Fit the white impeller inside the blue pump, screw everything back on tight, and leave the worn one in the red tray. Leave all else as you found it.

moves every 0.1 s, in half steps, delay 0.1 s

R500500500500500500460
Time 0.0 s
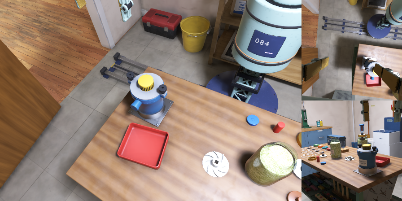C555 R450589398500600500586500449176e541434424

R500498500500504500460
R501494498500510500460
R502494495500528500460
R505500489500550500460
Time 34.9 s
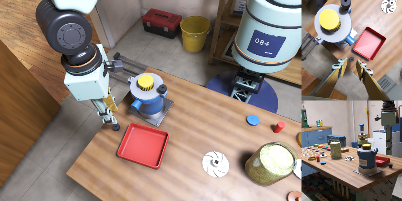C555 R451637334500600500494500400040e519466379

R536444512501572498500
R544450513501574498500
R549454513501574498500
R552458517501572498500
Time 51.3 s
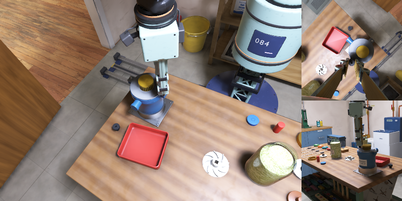C555 R494624348500600500475500597024e546442389

R501500498500458500509
hold
R500500500500498500500
R500500500500510500500
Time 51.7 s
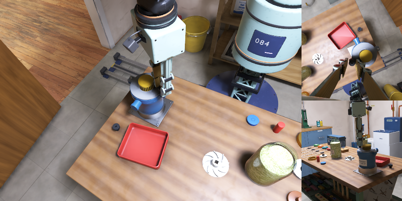C555 R494624347500600500457500590033e546442388

R500500500500540500500
R500500500500570500500
R500500500500582500500
R500500500500582500500
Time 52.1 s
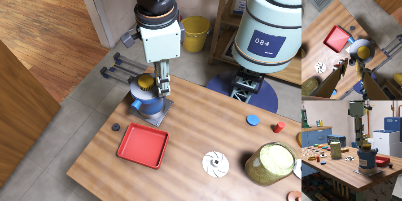C555 R494624347500600500499500600033e546442388

R500500500500582500500
R500500500500584500500
R500500500500584500500
R500500500500582500500
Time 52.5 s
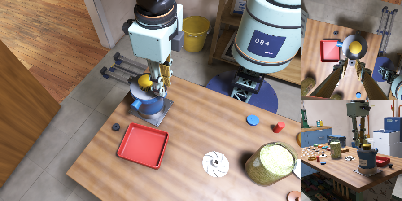C555 R494624347500600500557500582033e546442388

R500500500500582500500
R500500500500582500500
R500500500500582500500
R500500500500584500500
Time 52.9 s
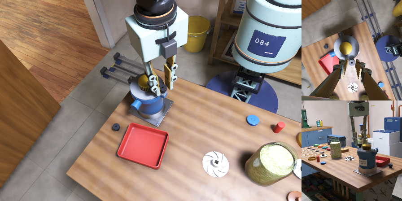C555 R494624347500600500594500534033e546442389

R500500500500582500500
R500500500500582500500
R500500500500582500500
R500500500500584500500
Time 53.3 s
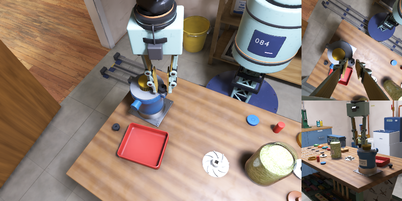C555 R494624347500600500596500473033e546442389

R500500500500582500500
R500500500500582500500
R500500500500582500500
R500500500500584500500
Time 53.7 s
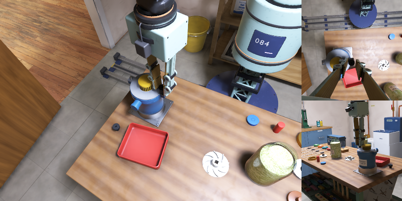C555 R494624347500600500563500423033e546442389

R500500500500584500500
R500500500500582500500
R500500500500582500500
R500500500500582500500
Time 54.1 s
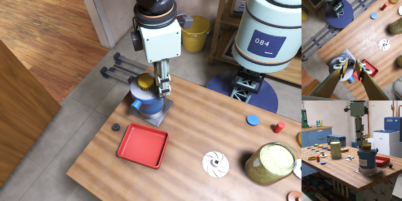C555 R494624347500600500506500400033e546442389

R500500500500582500500
R500500500500582500500
R500500500500582500500
R500500500500582500500
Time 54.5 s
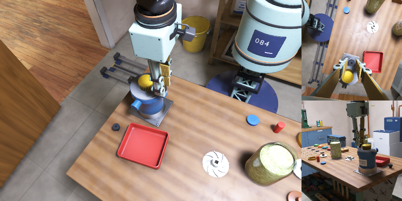C555 R494624347500600500448500415033e546442389

R500500500500584500500
R500500500500584500500
R500500500500582500500
R500500500500582500500
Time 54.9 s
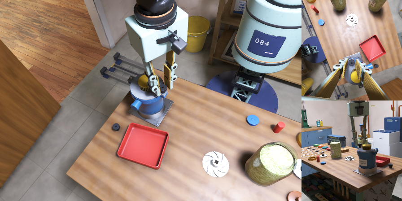C555 R494624347500600500408500461033e546442389

R500500500500582500500
R500500500500582500500
R500500500500582500500
R500500500500582500500
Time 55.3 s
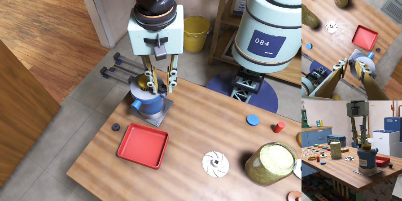C555 R494624347500600500402500522033e546442389

R500500500500582500500
R500500500500568500467
R500500500500536500500
hold
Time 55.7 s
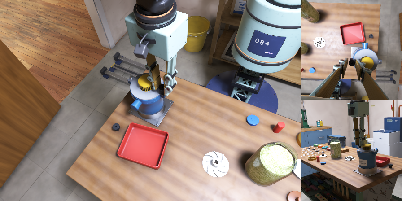C555 R494624347500600500423500563033e546442389

hold
hold
hold
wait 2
R503500499500466500500
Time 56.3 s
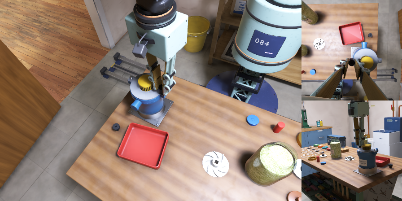C555 R494624348500600500423500563026e546442389

R503500499500430500500
R502500501500416500500
R502500501500416500500
R502500501500416500500
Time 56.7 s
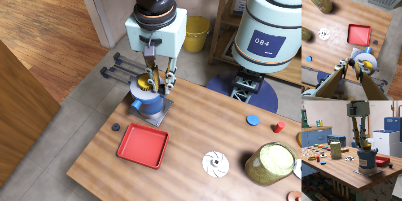C555 R494624348500600500402500521026e546442389

R500500500500416500500
R500500500500416500500
R500500500500416500500
R501500498500418500500
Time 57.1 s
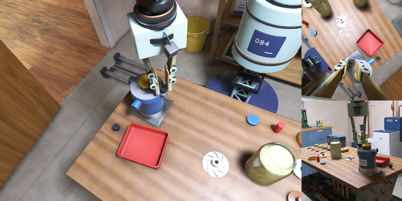C555 R494624348500600500409500459026e546442389

R501500498500418500500
R500500500500418500500
R500500500500418500500
R500500500500418500500
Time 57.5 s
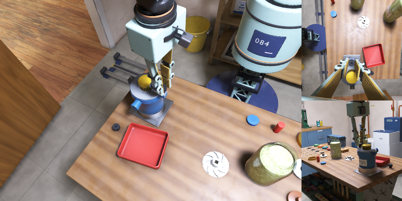C555 R494624348500600500449500414026e546442389

R501500498500416500500
R501500498500416500500
R501500498500418500500
R500500500500418500500
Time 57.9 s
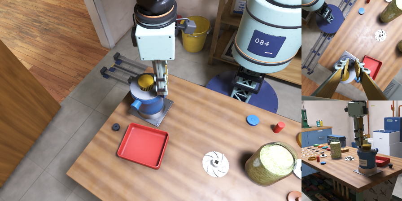C555 R494624348500600500508500400026e546442389

R501500498500418500500
R501500498500416500500
R501500498500416500500
R501500498500418500500
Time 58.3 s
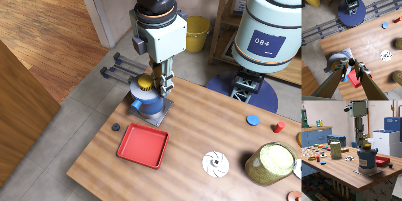C555 R494624348500600500564500423026e546441389

R501500498500418500500
R501500498500418500500
R501500498500418500500
R501500498500416500500
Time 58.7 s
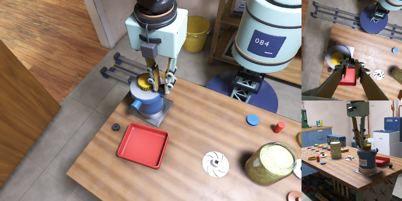C555 R494624348500600500597500475026e546441389

R501500498500416500500
R501500498500418500500
R501500498500418500500
R501500498500418500500
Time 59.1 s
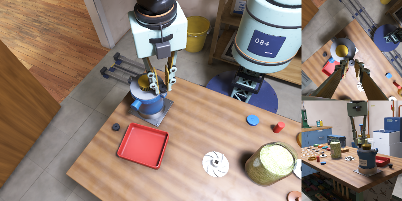C555 R494624348500600500594500535026e546441389

R501500498500418500500
R501500498500418500500
R501500498500416500500
R501500498500416500500
